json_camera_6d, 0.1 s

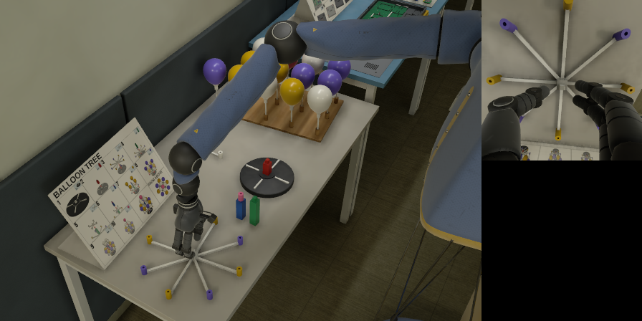R -151 257 1702, 1 75 67, -39 61 -68, 44, tips 0 -34 177, 15 33 178, -15 32 178. Base. Camera 2138, -1 -74 -67
{"arm": {"position": [-0.151, 0.257, 1.702], "rotation": [0.919, 0.258, -0.298, -0.394, 0.614, -0.683], "gripper": 0.044, "thumb": [0.000, -0.034, 0.177], "index": [0.015, 0.033, 0.178], "middle": [-0.015, 0.032, 0.178]}, "base": [0.000, 0.000, 0.000]}

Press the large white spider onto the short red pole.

{"arm": {"position": [-0.151, 0.268, 1.712], "rotation": [0.919, 0.259, -0.298, -0.394, 0.614, -0.684], "gripper": 0.038, "thumb": [0.000, -0.028, 0.176], "index": [0.015, 0.029, 0.178], "middle": [-0.015, 0.028, 0.177]}, "base": [0.000, 0.000, 0.000]}
